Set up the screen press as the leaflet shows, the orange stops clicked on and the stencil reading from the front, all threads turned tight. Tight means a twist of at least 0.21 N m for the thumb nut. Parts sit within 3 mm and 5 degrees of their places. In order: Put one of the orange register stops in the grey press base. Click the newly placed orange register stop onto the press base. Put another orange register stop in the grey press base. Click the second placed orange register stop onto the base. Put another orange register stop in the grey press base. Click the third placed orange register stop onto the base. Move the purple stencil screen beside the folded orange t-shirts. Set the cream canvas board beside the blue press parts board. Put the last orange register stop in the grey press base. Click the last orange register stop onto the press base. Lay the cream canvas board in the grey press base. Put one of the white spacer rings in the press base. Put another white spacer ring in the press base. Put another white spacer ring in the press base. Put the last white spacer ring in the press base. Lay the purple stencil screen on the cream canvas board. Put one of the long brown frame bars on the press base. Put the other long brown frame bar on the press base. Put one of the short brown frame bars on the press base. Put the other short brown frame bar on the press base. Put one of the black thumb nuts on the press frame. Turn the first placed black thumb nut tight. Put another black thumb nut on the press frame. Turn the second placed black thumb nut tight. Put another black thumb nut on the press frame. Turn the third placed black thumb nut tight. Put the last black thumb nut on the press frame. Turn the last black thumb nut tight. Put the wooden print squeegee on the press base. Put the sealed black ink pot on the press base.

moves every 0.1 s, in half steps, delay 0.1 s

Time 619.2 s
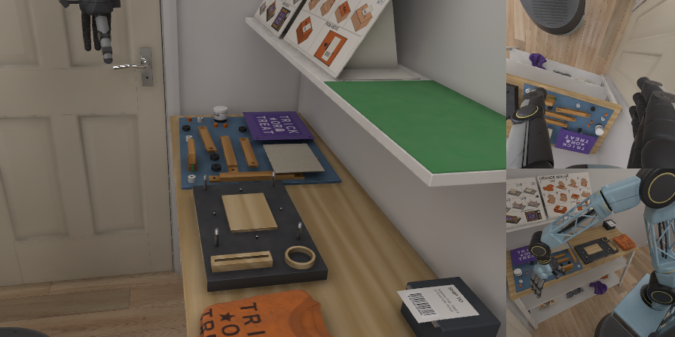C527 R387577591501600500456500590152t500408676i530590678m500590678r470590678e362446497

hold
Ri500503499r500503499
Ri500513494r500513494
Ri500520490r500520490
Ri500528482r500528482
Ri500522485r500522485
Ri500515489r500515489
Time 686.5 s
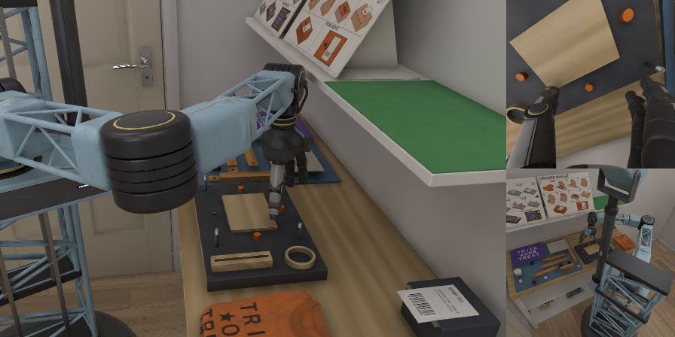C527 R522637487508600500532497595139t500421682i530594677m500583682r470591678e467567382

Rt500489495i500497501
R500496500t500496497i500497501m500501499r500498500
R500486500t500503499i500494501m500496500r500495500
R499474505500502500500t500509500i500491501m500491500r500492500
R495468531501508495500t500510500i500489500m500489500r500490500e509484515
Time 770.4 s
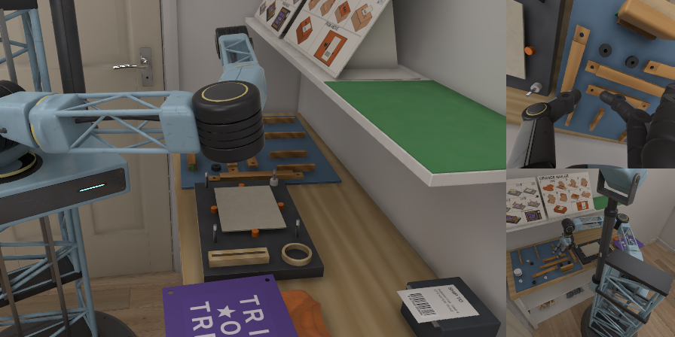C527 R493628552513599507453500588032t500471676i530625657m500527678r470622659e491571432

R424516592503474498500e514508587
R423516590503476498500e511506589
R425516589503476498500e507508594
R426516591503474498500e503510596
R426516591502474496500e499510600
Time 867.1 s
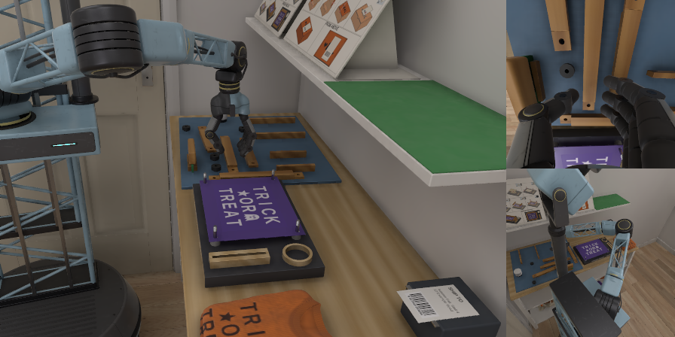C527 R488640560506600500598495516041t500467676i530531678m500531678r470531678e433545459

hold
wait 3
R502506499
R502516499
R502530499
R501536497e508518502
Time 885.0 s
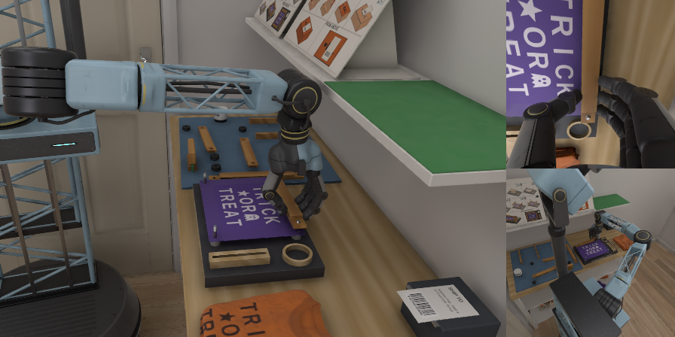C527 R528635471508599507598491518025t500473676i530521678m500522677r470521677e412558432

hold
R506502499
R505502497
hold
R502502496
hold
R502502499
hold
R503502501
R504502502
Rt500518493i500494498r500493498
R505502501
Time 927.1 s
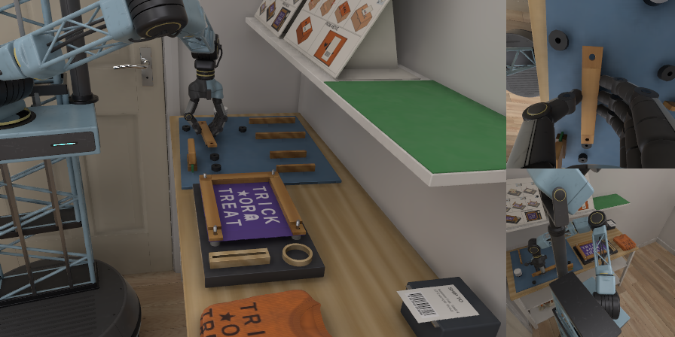C527 R464642609501600499596499527024t500474675i530522678m500522678r470522678e447533502

R518430417500478500500e460474417
R526456387501470502500e457492396
R529482376501466502500e456508391
R528496371498466501500e454516392
R527498370498466501500e452522396
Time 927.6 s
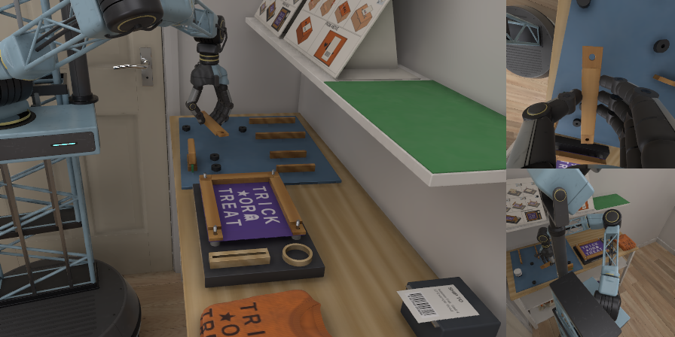C527 R469627587501600500589500546024t500474675i530522678m500522678r470522678e437528480

R527500373498464501500e450524400
R528500371498464501500e447524406
R529498373500464500500e443524413
R528498371500466500500e440524419
R528498371497466499500e442526425
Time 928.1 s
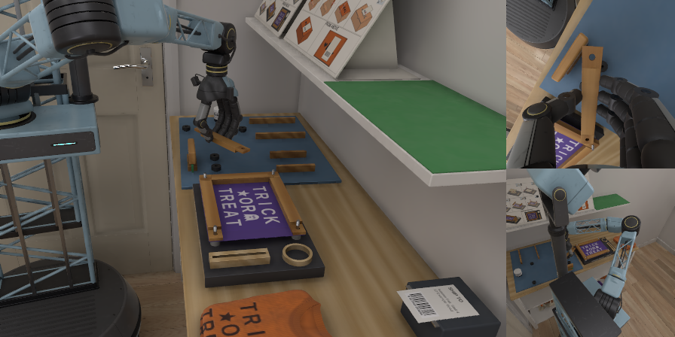C527 R477627552500600500568500573024t500474675i530522678m500522678r470522678e422535452

R528498371497464499500e444528433
R528498374498464501500e443526439
R527498373498466501500e444526445
R529498373499466498500e447526450
R528498371499464498500e450526455
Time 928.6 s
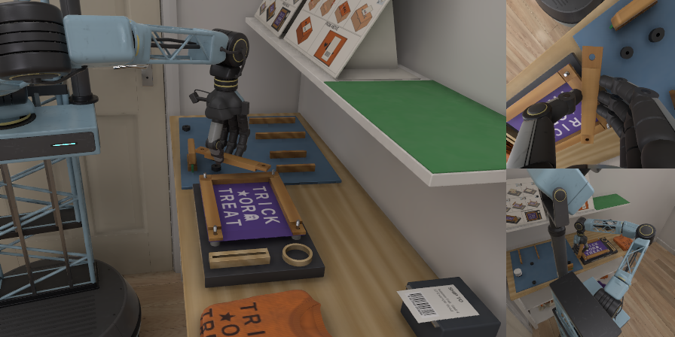C527 R485626517500600499541501591024t500474675i530522678m500522678r470522678e407543434

R528498371497464499500e456528461
R528498374497464499500e463526469
R529498373499466498500e465524472
R528498374499466498500e470524476
R528498379497466499500e477524481
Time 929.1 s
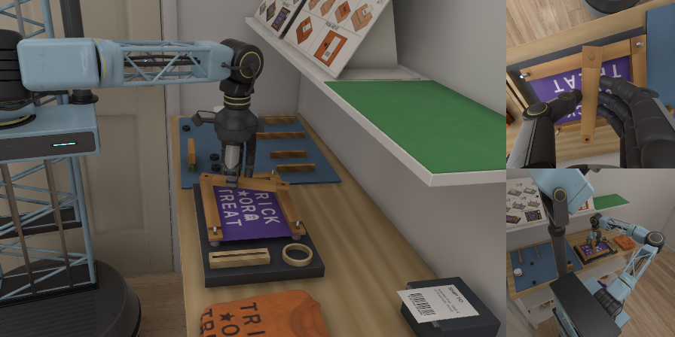C527 R493626483500600500509500600024t500474675i530522678m500522678r470522678e394551423

R526500387497468499500e485520486
R522510408497474499500e488520488
R515520431497480499500e495520491
R511524463
R503524486499496498500
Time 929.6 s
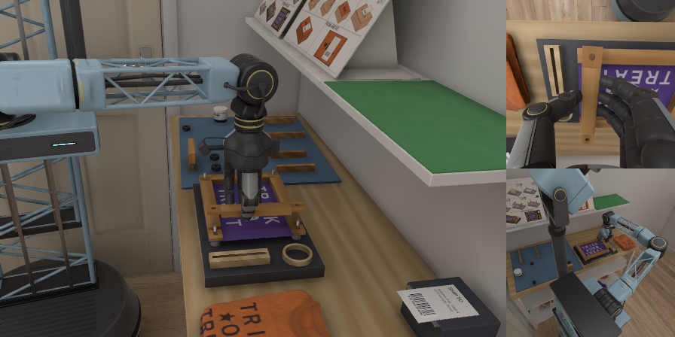C527 R500628455500600499483501599024t500474675i530522678m500522678r470522678e390558418

R501518497
R500510500
hold
hold
hold
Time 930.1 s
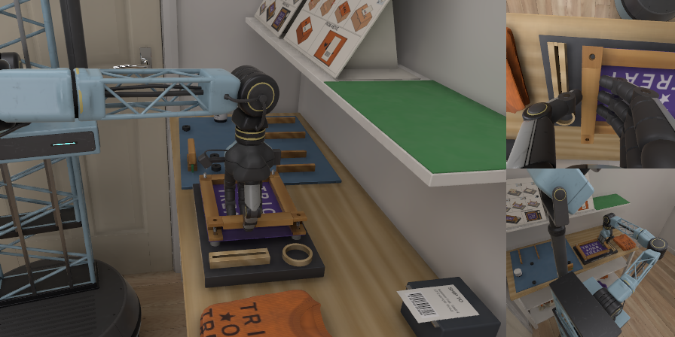C527 R500632453500600499481501598024t500474675i530522678m500522678r470522678e390560418

hold
R501502502
R501506502
R501508502
R501506502
R500506500
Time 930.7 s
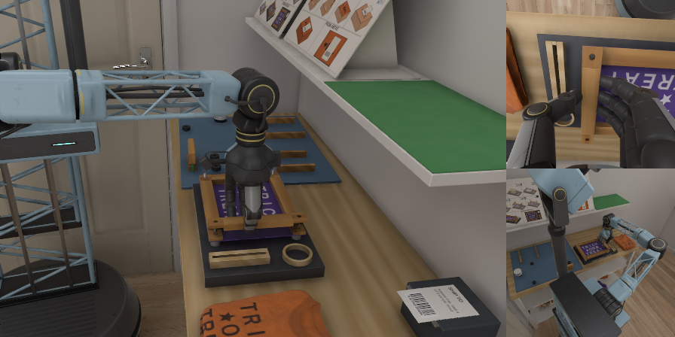C527 R501633454500600499481501598024t500474675i530522678m500522678r470522678e390560418

R500508500
R500510500
R500512500
R500514500
R500510500e501514497
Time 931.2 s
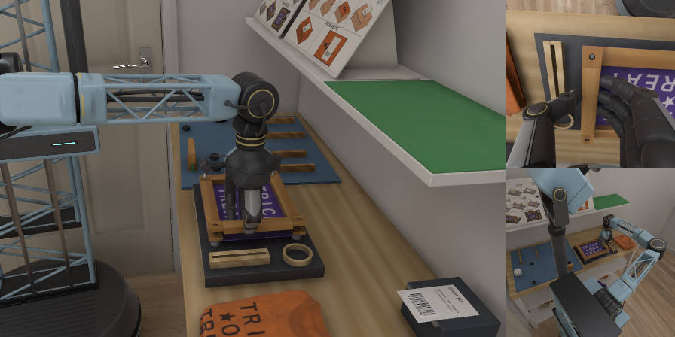C527 R501636454500600499481501598024t500474675i530522678m500522678r470522678e391561418

R500510500
R500512500
R500510500
R500500500
hold
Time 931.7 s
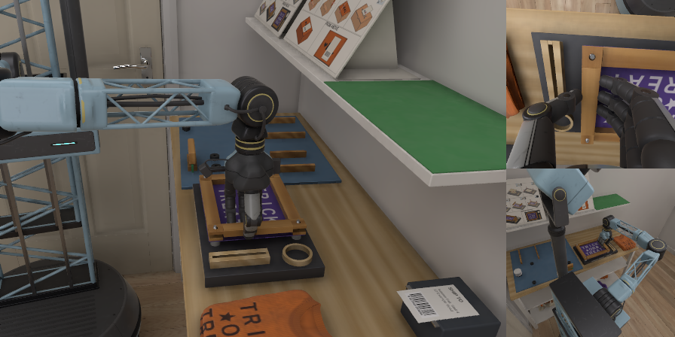C527 R501637453501600499481501598024t500474675i530522678m500522678r470522678e391563417

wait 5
R503500501
hold
R502502499
hold
hold
hold
R499500498
Ri500491497r500491497
R498502501
hold
R501500502
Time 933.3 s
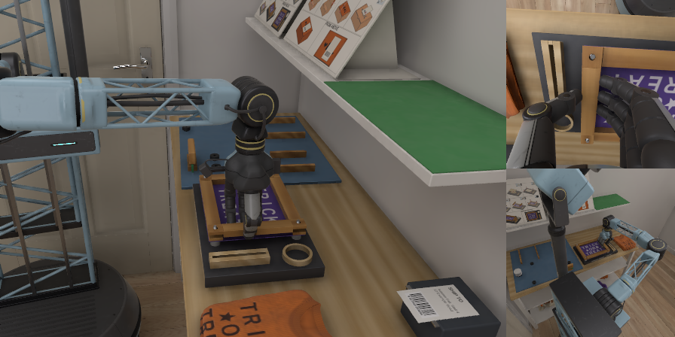C527 R501637453500600499481501598024t500474675i530522678m500522678r470522678e391562418

hold
R501498502
hold
R503500501
hold
R502498499
R502500499
R500502500
R500506500503500501500
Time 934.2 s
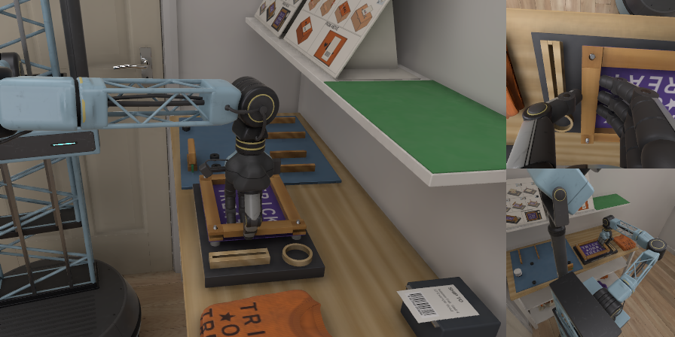C527 R501637453500600499481501598024t500474675i530522678m500522678r470522678e391562418

R500508500
R502506499
hold
hold
R500500500t500510497i500494498m500494498r500494498
Rt500502500i500499500m500499500r500499500
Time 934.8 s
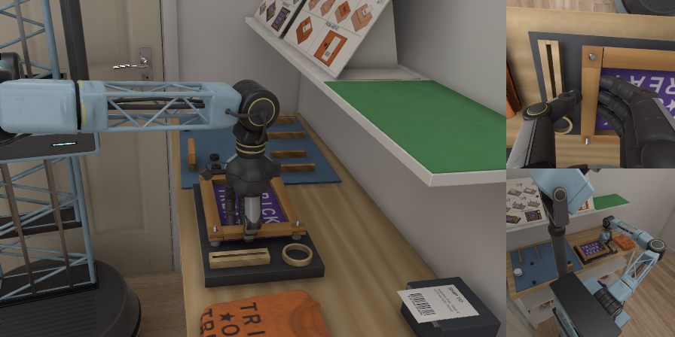C527 R501639453500600500481500598024t500474675i530522678m500522678r470522678e391563417

R500500500t500499500i500501500m500501500r500501500
hold
Rt500500499i500501500m500501500r500501500
Rt500499500i500501500m500501500r500501500
Rt500497500i500504500m500504500r500504500
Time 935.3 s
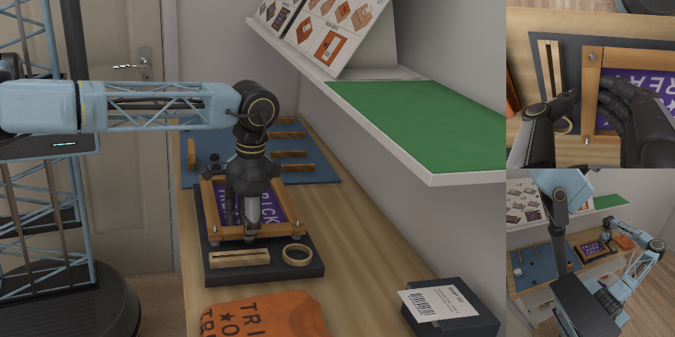C527 R501639453500600500481500598028t500472675i530524678m500524678r470523678e391563417

Rt500495500
Rt500496500i500504500m500504500r500504500
Rt500498500i500504500m500504500r500504500
hold
hold
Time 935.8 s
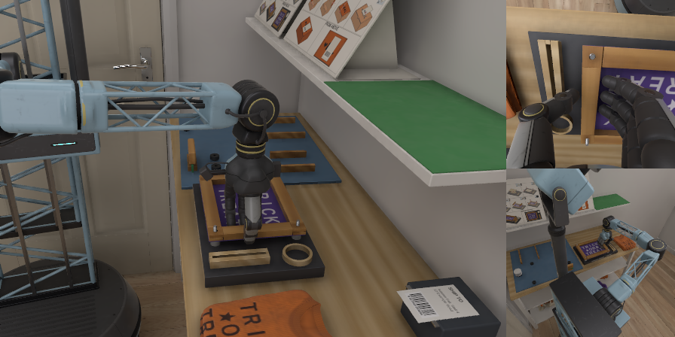C527 R501639453500600500481500598038t500468676i530529678m500529678r470529678e391563417

hold
hold
R500488500
R500478500e501494502
R500476500e501494502
R500484500e501494502
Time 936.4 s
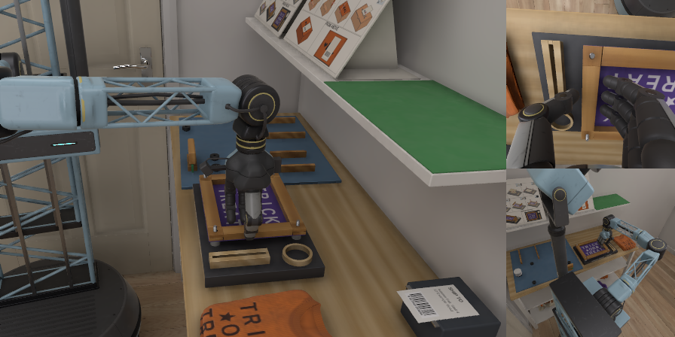C527 R501636454500600500481500598039t500468676i530530678m500530678r470530678e391562418

Re501494502
hold
R500500500
hold
Ri500501500r500501500
Rt500491504i500513503m500509503r500513503
Rt500472507i500545503m500528505r500539504
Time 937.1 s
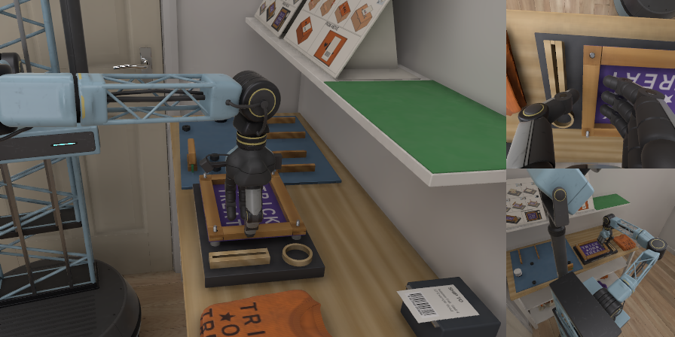C527 R501634453500600500481500598039t500468676i530530678m500530678r470530678e391561418

Rt500452504i500568495m500543503r500575491
Rt500448497i500571483m500550497r500573483
Rt500463494i500547481m500537495r500550480
Ri500522487r500519489
Rt500490497i500515489m500507498r500513490
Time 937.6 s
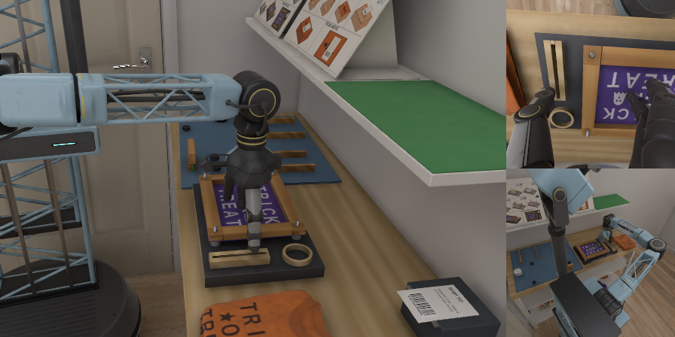C527 R501634454500600500481500598143t500416679i530608669m500583680r470610668e391561418

Rt500495498i500511491r500511492
R498498501t500499499m500499499
R501490509t500505500m500495500
R501482521500496500500t500508500i500503497m500492500
R501482548500490500500t500510500m500490500e514494508
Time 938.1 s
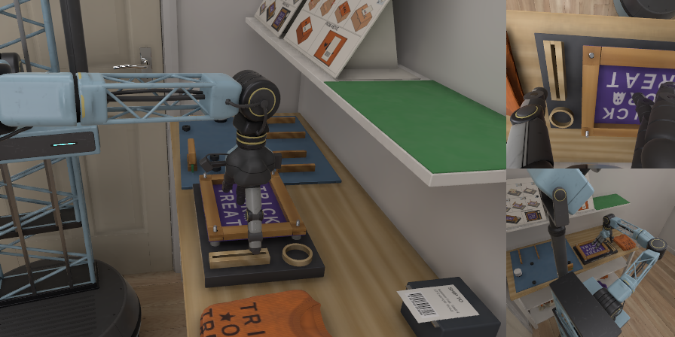C527 R501634454500600500481500598152t500410676i530620661m500588678r470624658e391561418

R499488577499482498500t500510499m500490499e521496511
R498496606499476498500t500509499m500490499e531498517
R497500625499474498500t500507499m500490499e542496524
R497500632502472499500t500506500m500489500e550496529
R497500632502472499500t500506500m500489500e552496532
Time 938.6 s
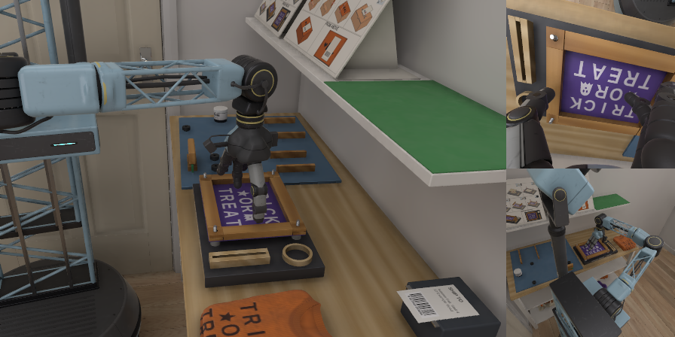C527 R500631477501600499465501594125t500423676i530620661m500572678r470624658e398559422

R497502632502472499500t500507500m500489501e556500536
R496502635501470497500t500508499m500489500e558502540
R495502633501470497500t500508499m500488500e563502547
R497500632501472497500t500508500m500488500e566502552
R497500632502472499500t500508500m500488500e567500558
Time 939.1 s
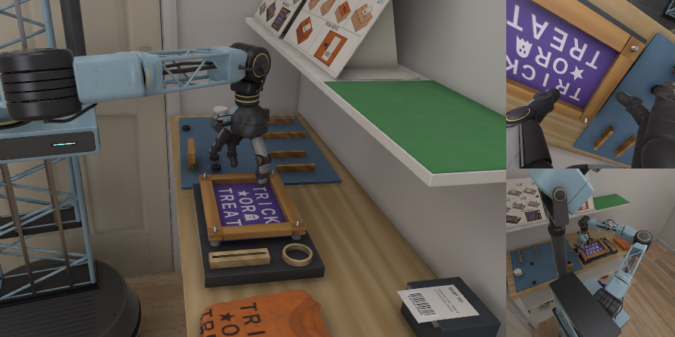C527 R499632513503600499441502581099t500433676i530620661m500555678r470624658e413558433

R497502632502472499500t500509500m500489500e568502564
R497502632499472498500t500510500m500488500e569506569
R497502632499472498500t500510500m500488500e570508575
R495502633501470497500t500510500m500489500e566504580
R497502632501470497500t500510500m500495500e562500584
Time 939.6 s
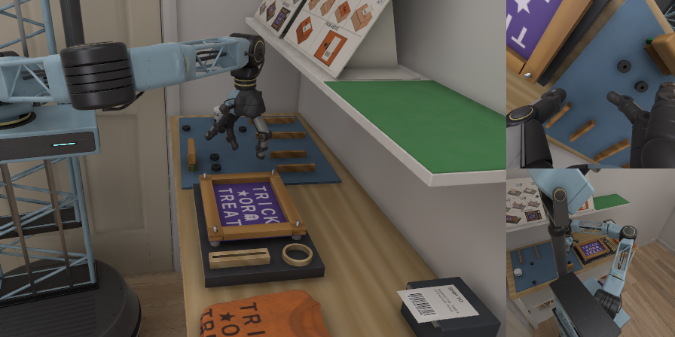C527 R498632549504600499422504562070t500445676i530620661m500538678r470624658e432559452

R497500632501472497500t500511500m500496500e560504590
R497500632501472497500t500511500e558508594
R497502632501472497500t500512500e554508598
R497502632499472498500t500501500m500497500e550504608
R495502633499472498500t500506499i500502498m500489497r500499501e544504609
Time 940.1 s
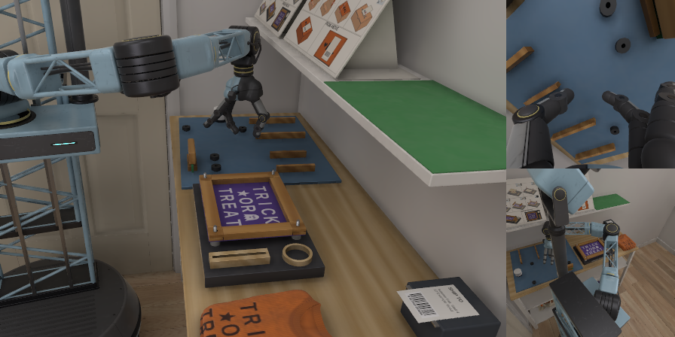C527 R497633584506600500408505539048t500459676i530620661m500531678r470624658e448560477

R494500631500472496500t500502500i500505496m500501500r500501499e538510608
R496500626500472496500t500505500m500503500e532508609
R498504618501474497500t500501500m500504501e524508600
R497512597501480497500t500503500i500504496m500503501r500502498e518512585
R497522569501484497500e513516565
